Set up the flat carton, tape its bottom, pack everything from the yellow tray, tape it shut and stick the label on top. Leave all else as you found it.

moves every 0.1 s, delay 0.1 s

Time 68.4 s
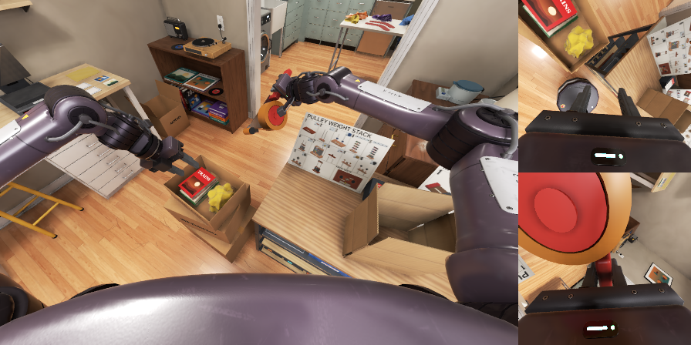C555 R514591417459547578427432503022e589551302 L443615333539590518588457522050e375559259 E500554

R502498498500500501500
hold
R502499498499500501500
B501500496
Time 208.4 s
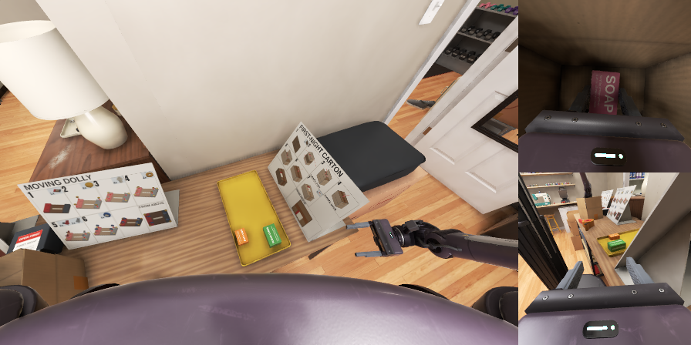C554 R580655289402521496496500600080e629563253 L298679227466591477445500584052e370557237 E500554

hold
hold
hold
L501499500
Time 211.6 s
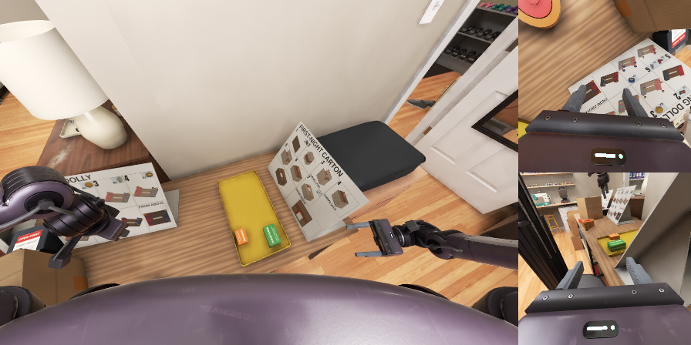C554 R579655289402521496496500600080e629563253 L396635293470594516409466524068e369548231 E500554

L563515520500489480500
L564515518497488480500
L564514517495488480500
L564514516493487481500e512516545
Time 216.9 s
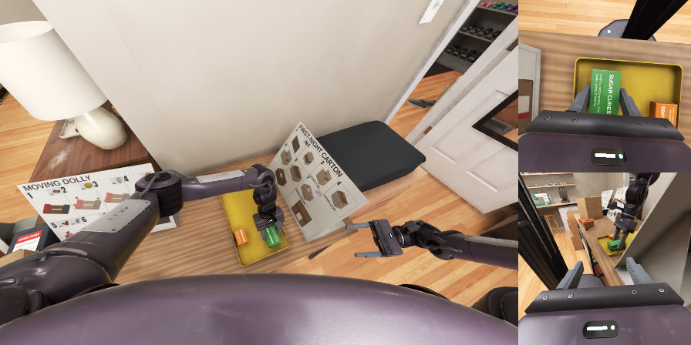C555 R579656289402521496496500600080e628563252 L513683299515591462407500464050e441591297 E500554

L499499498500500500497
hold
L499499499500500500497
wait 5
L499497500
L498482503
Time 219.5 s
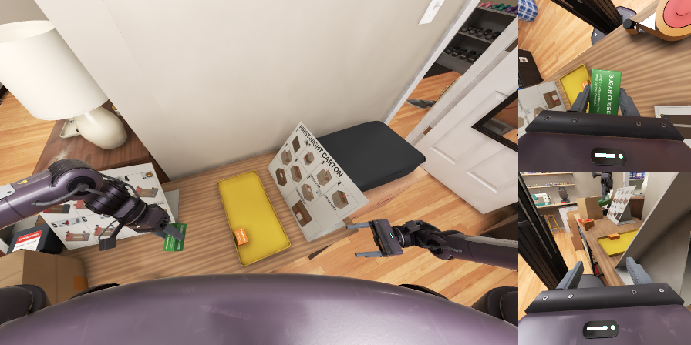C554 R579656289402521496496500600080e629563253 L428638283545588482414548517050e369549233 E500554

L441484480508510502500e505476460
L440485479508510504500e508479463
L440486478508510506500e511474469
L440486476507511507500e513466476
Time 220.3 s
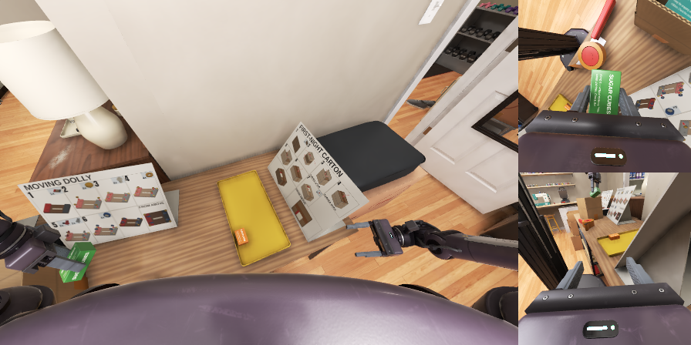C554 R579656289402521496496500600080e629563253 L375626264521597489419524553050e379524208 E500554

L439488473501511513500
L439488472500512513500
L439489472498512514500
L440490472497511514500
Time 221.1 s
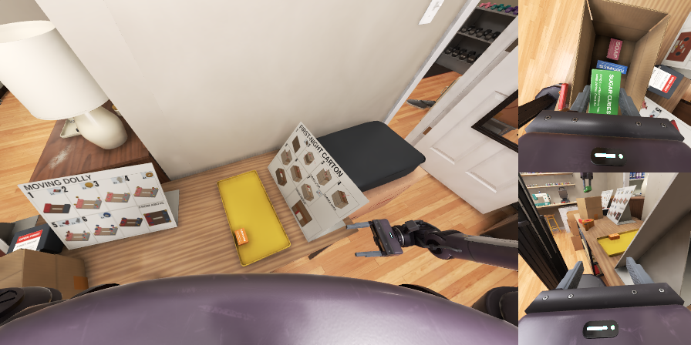C554 R579656289402521496496500600080e629563253 L321618239480596482437501578050e384514208 E500554

L443507473494508510500
L457516480495506508500
L474522487497504505500
L489516494499502503500
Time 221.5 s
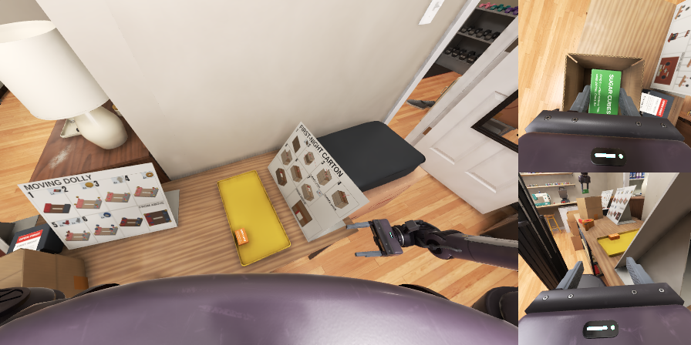C554 R580655289402521496496500600080e629563253 L302624230468592478445501583050e380519214 E500554

hold
hold
hold
hold
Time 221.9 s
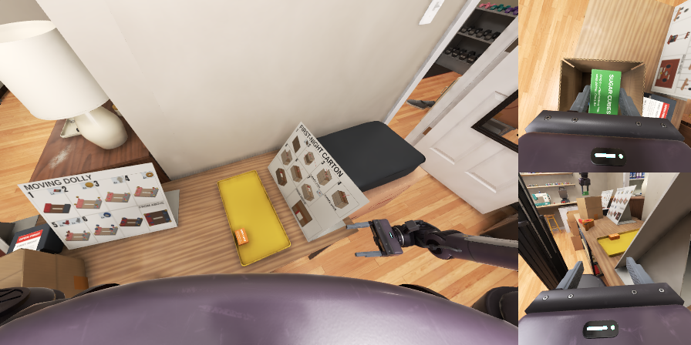C554 R579656289402521496496500600080e629563253 L301625229466591478445500584050e379520214 E500554

hold
L502501500
hold
L502500499
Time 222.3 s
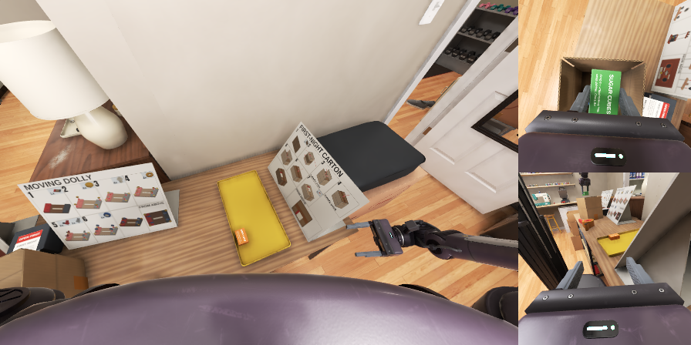C554 R580656289402521496496500600080e629563253 L302626230466592478445500584050e379520214 E500554

L502499499
hold
hold
L499513498
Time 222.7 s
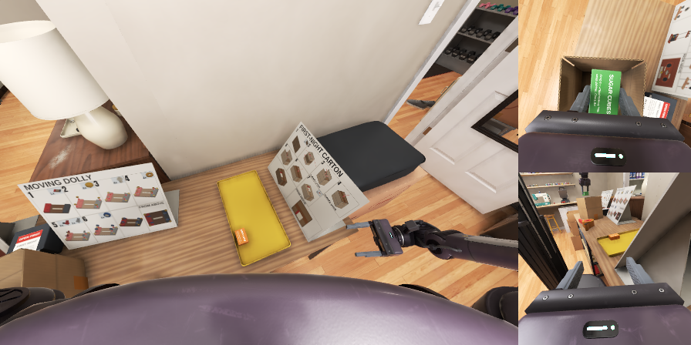C554 R579656289402521496496500600080e629563253 L302626230466592478445500584050e379520214 E500554

L498529497500501500500
L498545497
L497554497
L498558498
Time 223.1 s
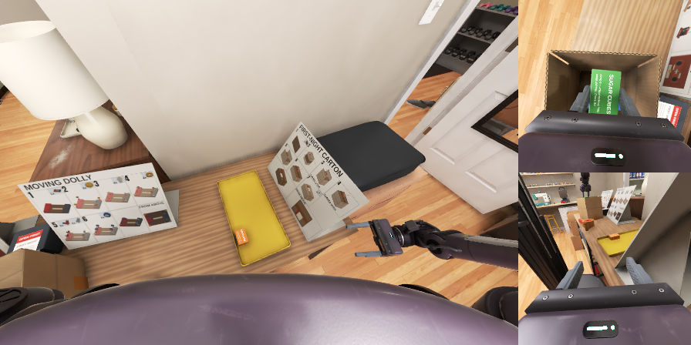C554 R579656289402521496496500600080e629563253 L301644229466592478446500584050e374530219 E500554

L498557498
L498553497
L499546497
L500534498
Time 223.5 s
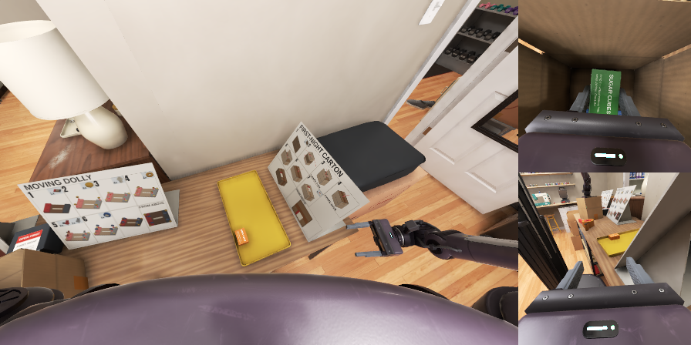C554 R580655289402521496496500600080e629563253 L300668228467592478446500584050e370547229 E500554

L500522498
L500509498
L501501499
hold
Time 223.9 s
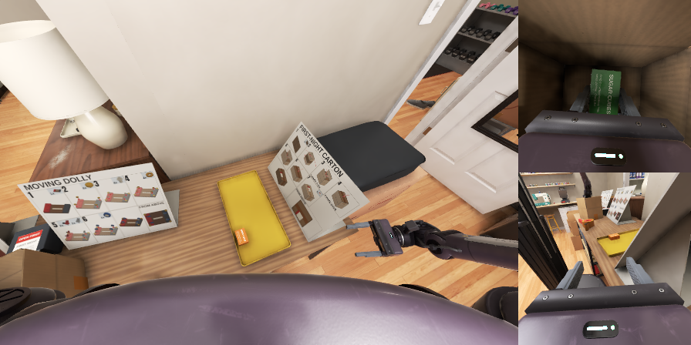C554 R580656289402521496496500600080e629563253 L299675228466592478446500584050e370552233 E500554

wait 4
L500498499
hold
hold
hold
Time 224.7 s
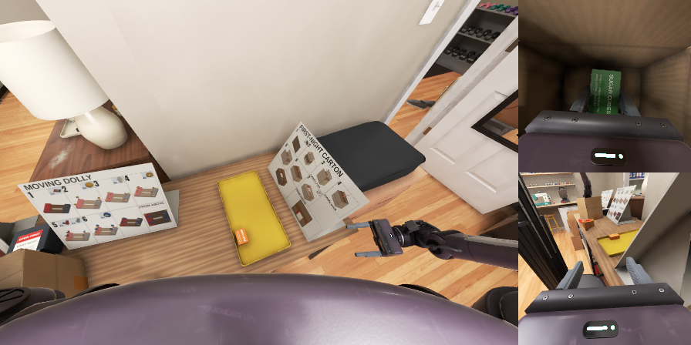C554 R580656289402521496496500600080e629563253 L299674228466592478446500584050e370552233 E500554

L501499499500500500528
hold
hold
hold
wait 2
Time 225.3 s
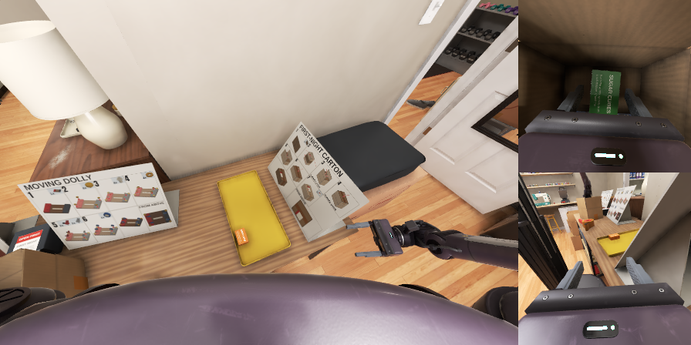C554 R580656289402521496496500600080e629563253 L299674228466592478446500584078e370552233 E500554

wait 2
L501491499
L501476499
L500459499
L501445499
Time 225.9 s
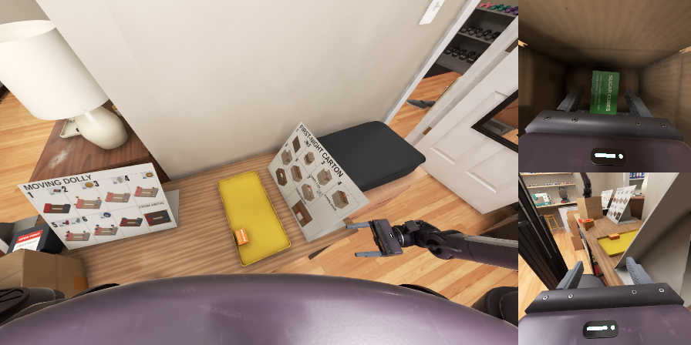C554 R580655289402521496496500600080e629563253 L299667228466592478446500584078e370544227 E500554

L501437499e510461471
L501436499
L505439503499503498500
L511441510497510496500
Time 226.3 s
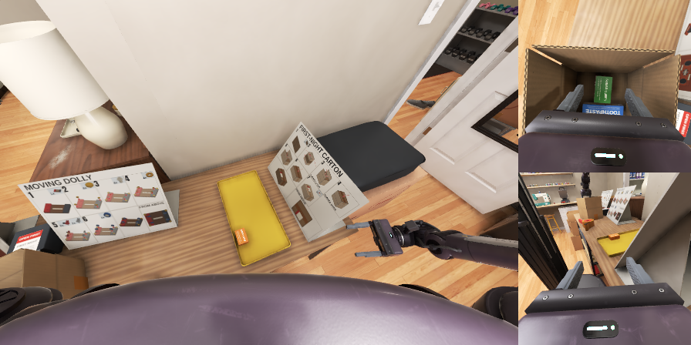C554 R579656289402521496496500600080e629563254 L299640228466591478446500584078e376527217 E500554

L523452519496516494500
L537468529496518492500
L548484535497519491500
L553496536498520491500
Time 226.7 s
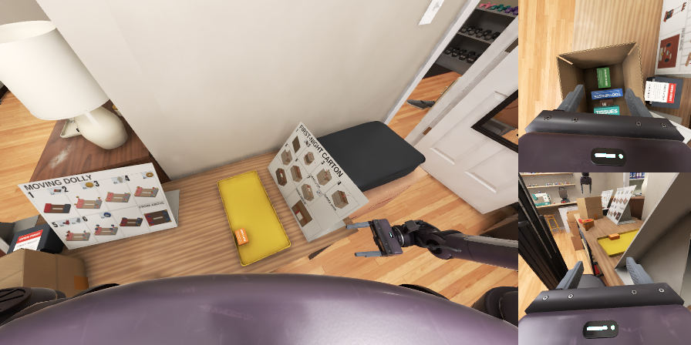C554 R579656289402521496496500600080e629563253 L311622238470593481468509594078e382514214 E500554

L555504534498521490500e506493496
L557509531499523489500
L557512530500524489500
L559514528501524489500
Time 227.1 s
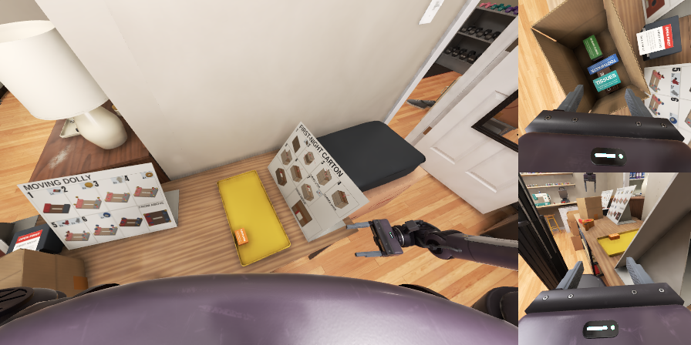C554 R579655289402521496496500600080e629563253 L335624253478597488503513599078e384511212 E500554

L559515526501525489500
L559515525502527489500
L560516524502528490500
L560516523503529491500
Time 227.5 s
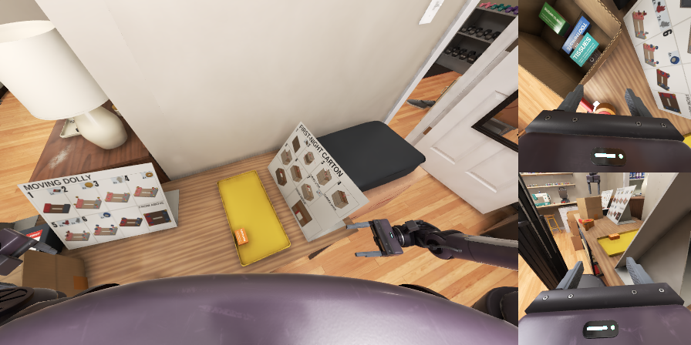C554 R579655289402521496496500600080e629563253 L361630265490599496543508590078e383513214 E500554

L559515521504531492500
L559515520504532492500e488516509
L560515519505534493500
L560515519506535495500
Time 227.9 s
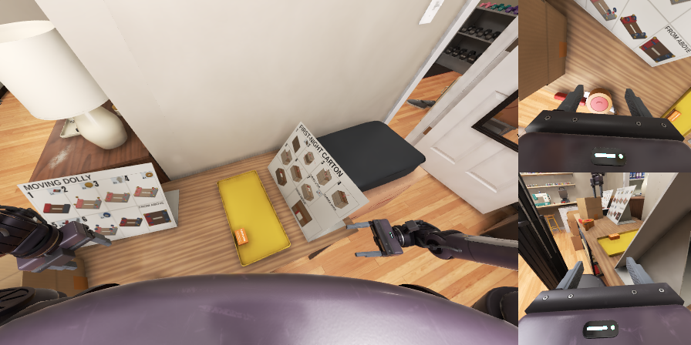C554 R579656289402521496496500600080e629563253 L387637275502600503581497559078e378519218 E500554

L559515517505536497500
L559514516505537498500
L560514516506537498500
L560514515505537500500
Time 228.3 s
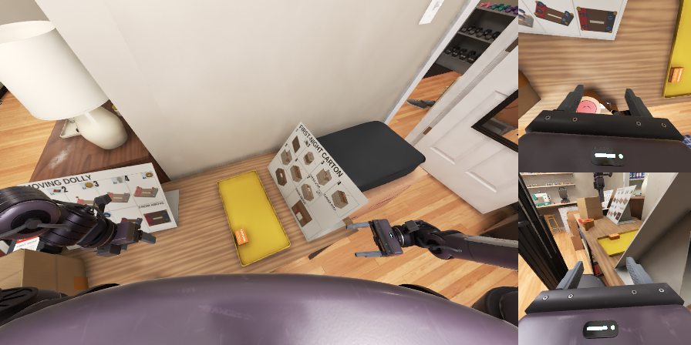C554 R579656289402521496496500600080e629563253 L414644283509599508599490506078e371535230 E500554

L560514513505536501500
L559514513505535502500
L559514513505532502500e518580544
L561514513505529500500e526566545
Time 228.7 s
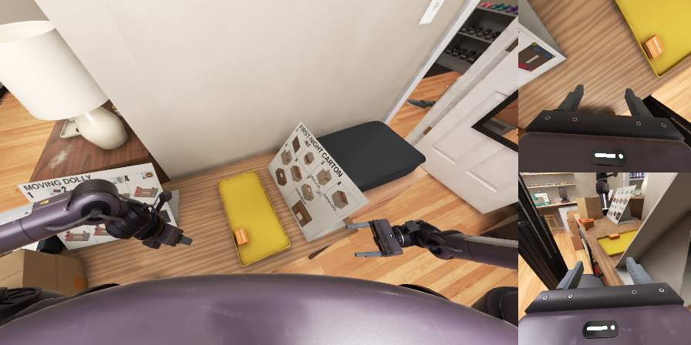C554 R579656289402521496496500600080e629563253 L441650290512599509588493453078e373570247 E500554

L562514512505525499500e531546549
L561515511504521498500e534529552
L557516509501521502500e544519562
L550517506496524509500e561511573
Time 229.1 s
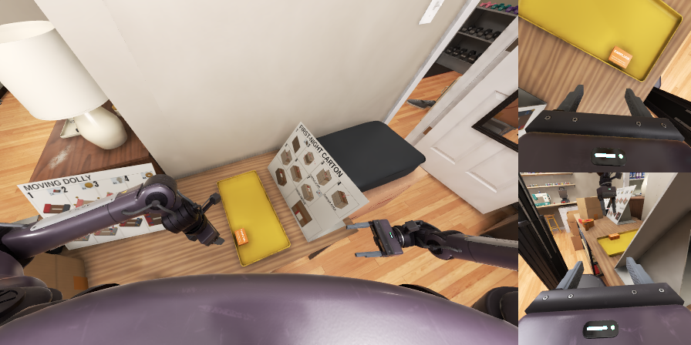C554 R579656289402521496496500600080e629563253 L467657296516598509564497423078e388585271 E500554

L538519505495523513500e564500566
L524522503496517511500e551494545
L511519500498510507500e531494524
Le513497509
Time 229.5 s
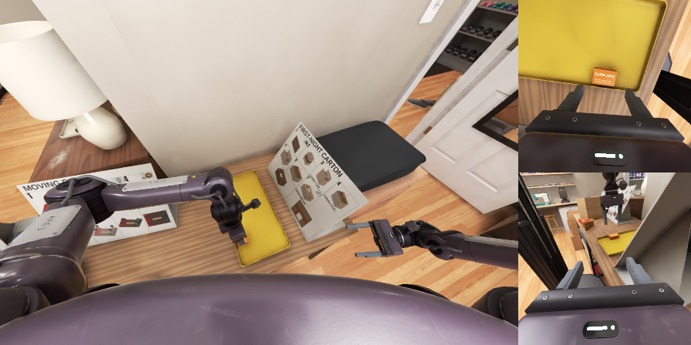C555 R579656289402521496496500600080e628562252 L481667298501600500539500408078e409584292 E500554

L499501498500501500500
hold
hold
hold
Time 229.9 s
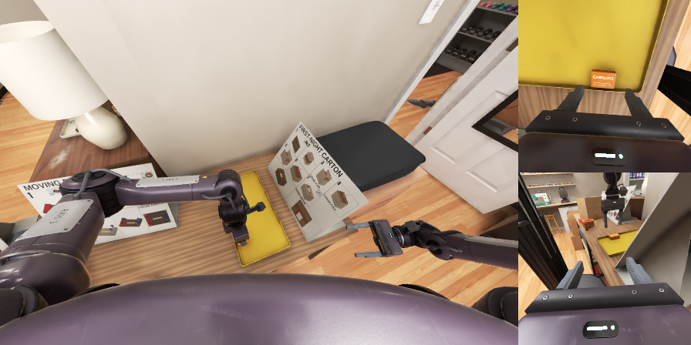C554 R579656289402521496496500600080e629563253 L482668298500600500537500407078e411584293 E500554

L499509500e502498502
L498519501e503497503
L498528502e504504500
L499533501e505511497
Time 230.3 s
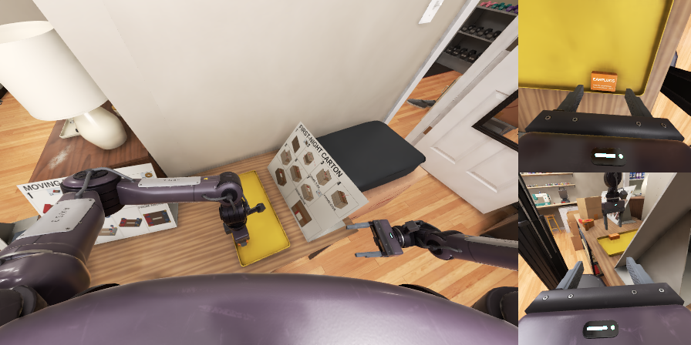C554 R579656289402521496496500600080e628563253 L482674299500600500537500407078e411584293 E500554

L499530499
L500522499
L499512499
L499503499
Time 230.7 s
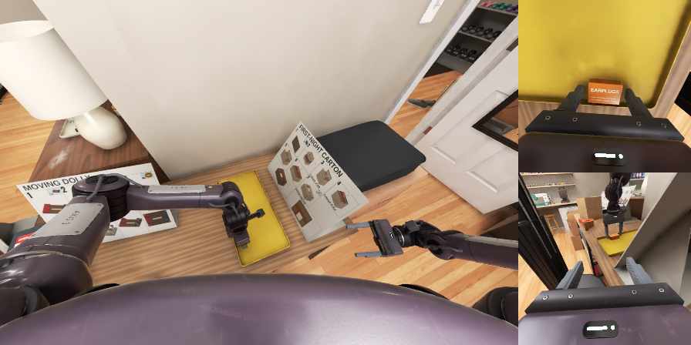C554 R579655289402521496496500600080e628562253 L482686299500600500537500407078e413588292 E500554

hold
hold
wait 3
L498499499
hold
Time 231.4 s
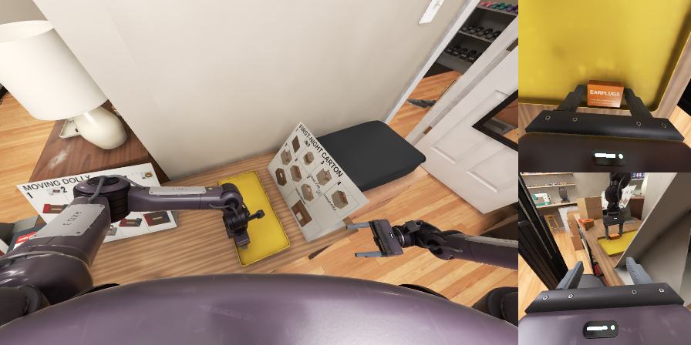C554 R579656289402521496496500600080e628562253 L481686299500600500537500407078e413588291 E500554

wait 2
L500500499500500500497
hold
L499500499
hold
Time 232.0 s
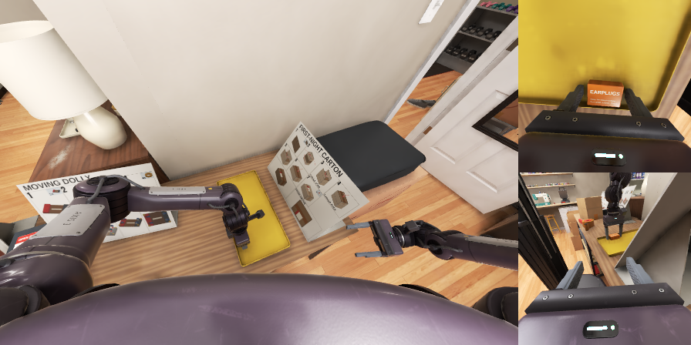C554 R579656289402521496496500600080e628562253 L482686299500600500537500407078e413588292 E500554

hold
L499499499500500500497
hold
L500499500500500499497
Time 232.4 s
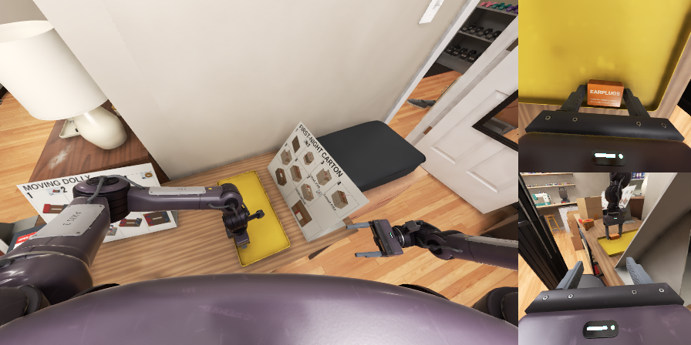C554 R579655289402521496496500600080e628562253 L481686299500600500537500407072e413588292 E500554

hold
L499500499500500500497
hold
L499500499500500500497
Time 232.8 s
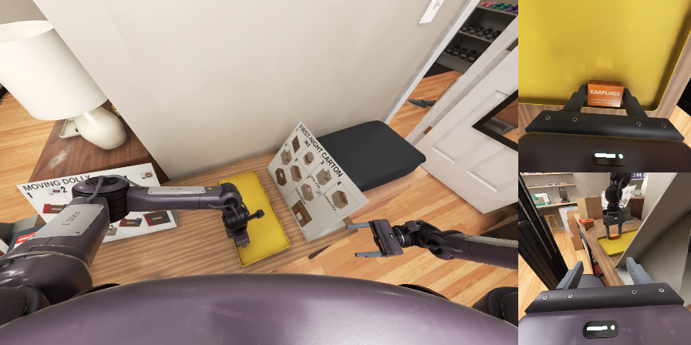C554 R579655289402521496496500600080e628562253 L482686299500600500537499407066e413588291 E500554

hold
L499499499501500500497
hold
L499500499500500500497
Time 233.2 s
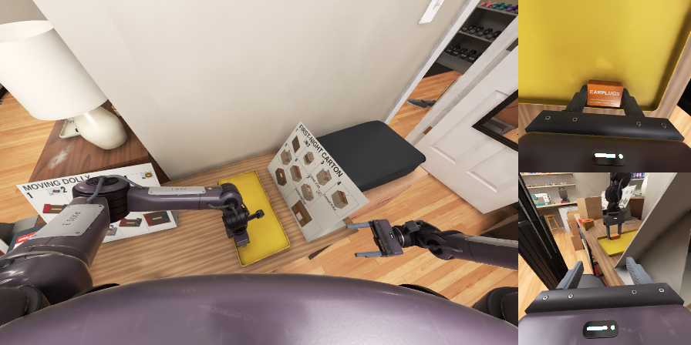C554 R579656289402521496496500600080e628562253 L481686299500600500537500407060e413588291 E500554

hold
L499499499500500500497
L499499499500500500497
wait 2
L500500500500500500497
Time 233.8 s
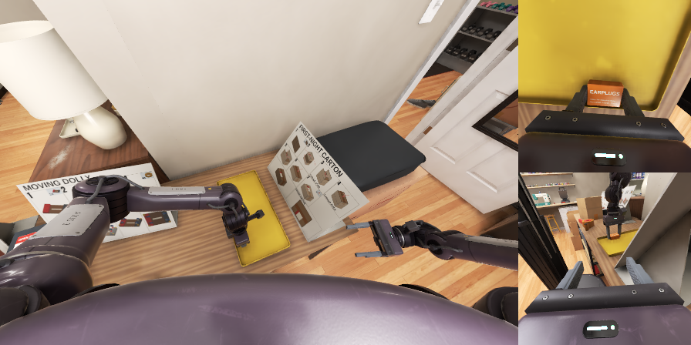C554 R579656289402521496496500600080e628562253 L481686299500600500537500407059e413588291 E500554

hold
hold
L499490499
L499473499
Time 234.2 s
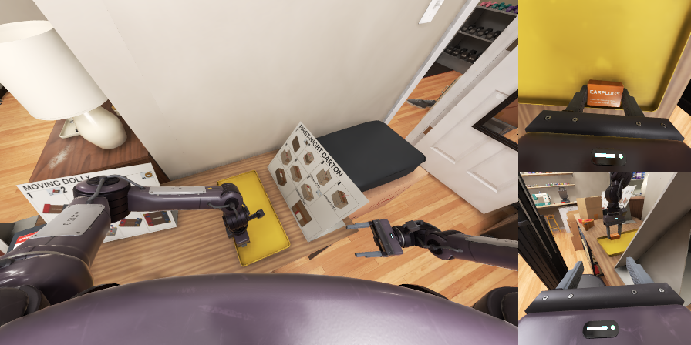C555 R579656289402521496496500600080e628562253 L482684299500600500537500407059e413587292 E500554

L490460500503500498500
L474457502507499496500
L459461503510498494500
L451469502512499493500e438467458
